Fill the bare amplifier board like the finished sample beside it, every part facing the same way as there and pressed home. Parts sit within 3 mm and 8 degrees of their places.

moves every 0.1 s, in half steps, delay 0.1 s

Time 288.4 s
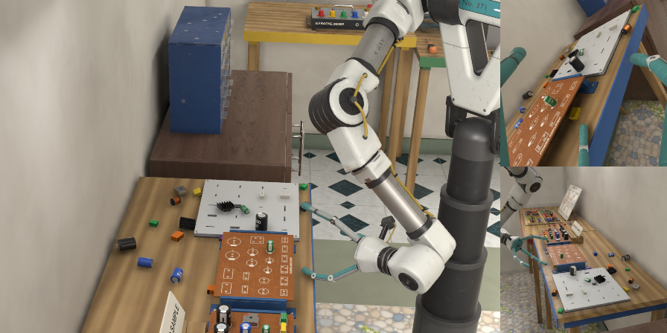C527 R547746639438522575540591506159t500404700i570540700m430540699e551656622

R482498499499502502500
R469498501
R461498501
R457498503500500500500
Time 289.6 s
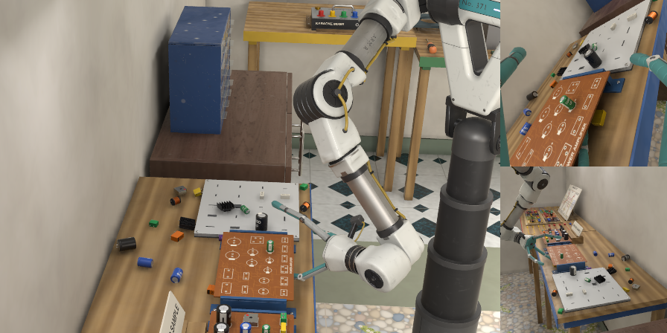C527 R530746639439523576540592505159t500404700i570540700m430540699e543653625

hold
hold
hold
R504498505
R504498509
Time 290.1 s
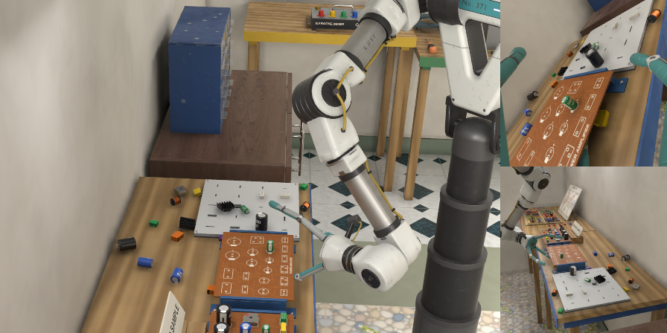C527 R529746639439522576540592505159t500404700i570540700m430540699e542653626

R505498516
R504498521
R504498525
R504498525e491496504
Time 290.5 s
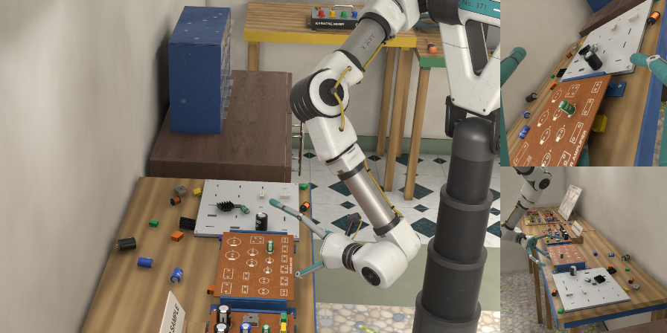C527 R529746642438522576540592505159t500404700i570540700m430540699e541653627

R512498519
R522498510
R530496501
R531498499
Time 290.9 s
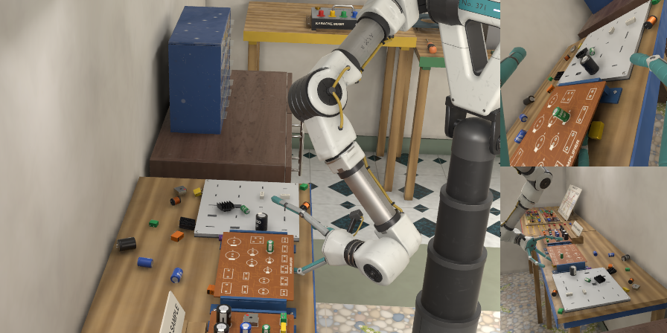C527 R531746645438522576540592505159t500404700i570540700m430540699e540652627

R531498499
R528498500
R526498499
R522498498
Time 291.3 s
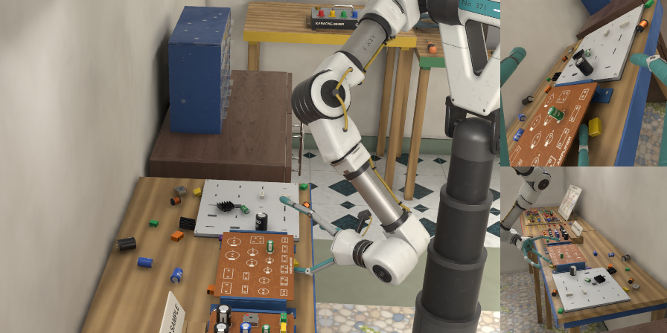C527 R536746645439523576540592505159t500404700i570540700m430540699e542653626

R517498498
hold
R507498495
R503498490
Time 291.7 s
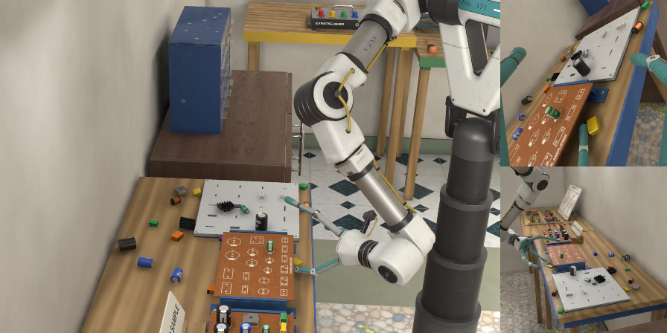C527 R538746645438522576540592505159t500404700i570540700m430540699e543654626

R508498482
R514498476
R521498471
R524498470
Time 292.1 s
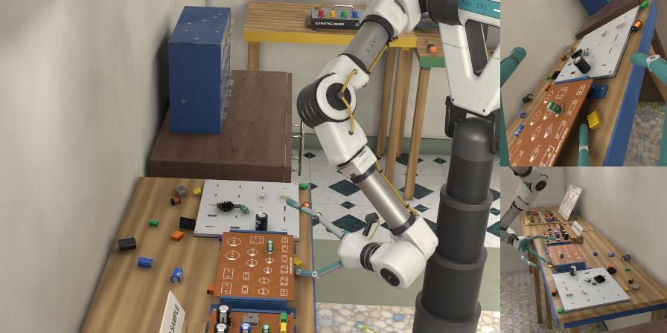C527 R539746642439522576540592505159t500404700i570540700m430540699e545655625

R522496473
R517496478
R512498486
hold
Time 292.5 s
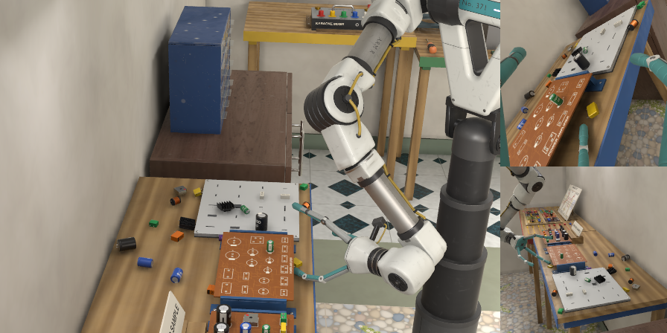C527 R542745637439522576540592505159t500404700i570540700m430540699e548656623

hold
hold
R521484500e504486489
R533468503497500501500e501472482
R527452509486502508500e478450485
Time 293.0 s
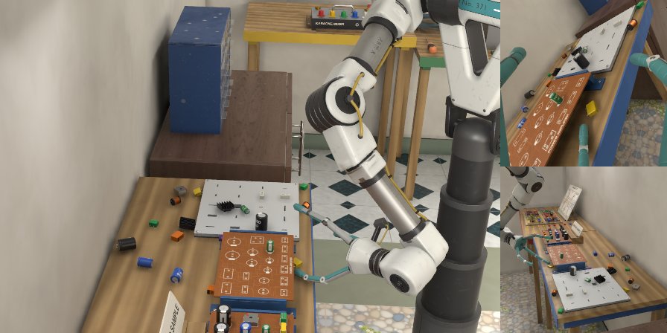C527 R543745637439522576540592505159t500404700i570540700m430540699e549656622

R507444520470506517500e451434497
R481446526447512529500
R462452531427518539500
R450460531417524545500
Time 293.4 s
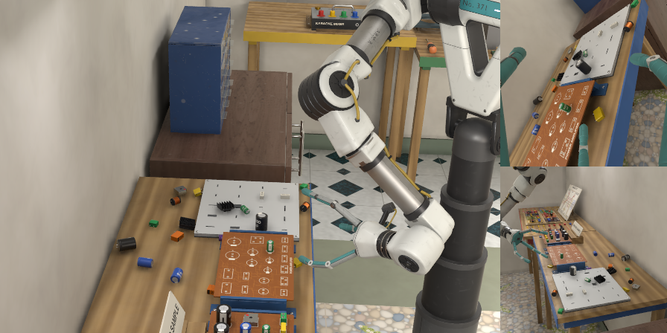C527 R545737639438529573532594490159t500404700i570540700m430540699e543645621

R445466533413528545500
R440472533412534542500
R437474533413536540500
R435476534413540536500
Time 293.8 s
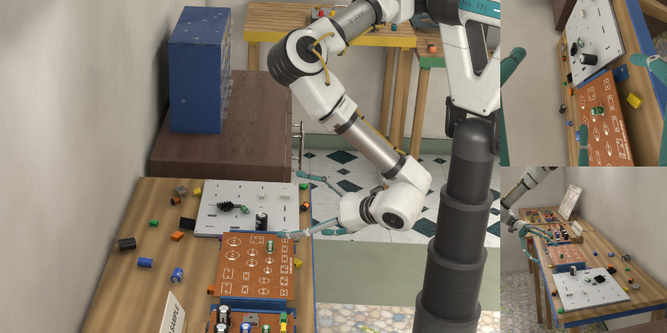C527 R536733644438548562503581441159t500404700i570540700m430540699e527631630

R435478534414544534500e416432611
R433482533414548530500e414456647
R431484532415550528500e417492692
R423488523415552523500e428524733
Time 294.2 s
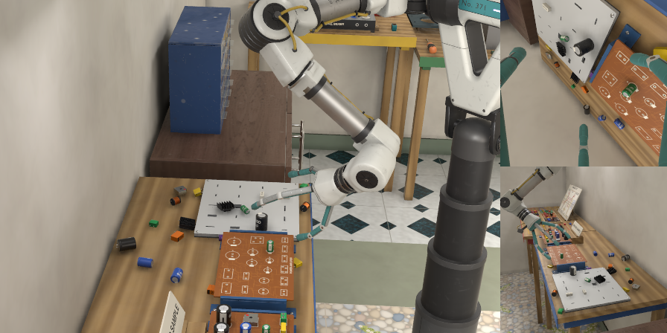C527 R524731648441564549471540413159t500404700i570540700m430540699e512620649

R413488515417552520500e455546750
R400488510420554519500e483550750
R394488509422556516500e507538731
R393490518424558512500e525520712
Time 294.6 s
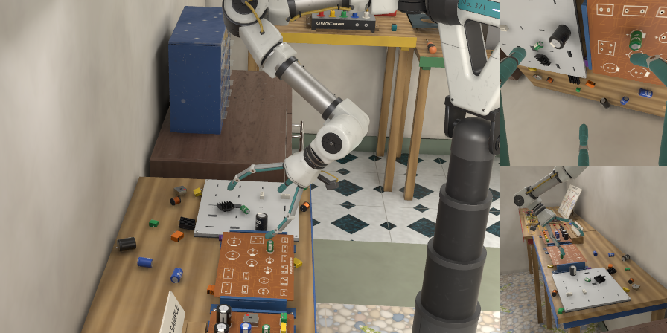C527 R510730650445578532442492419159t500404700i570540700m430540699e503625688

R397490527424560508500e535494690
R407492539425562503500
R420494549422562500500
R438498557422564495500
